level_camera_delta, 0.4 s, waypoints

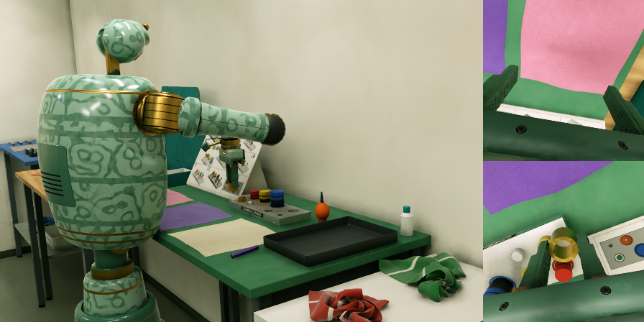R -52 403 1858, 0 100 1, -37 -1 93, 33. L -328 321 2010, 1 100 1, -51 0 86, 110. Base. Camera 1336, -1 17 98, 100 5 0

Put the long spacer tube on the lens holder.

R543500449500506500490 L501500500 B500500500
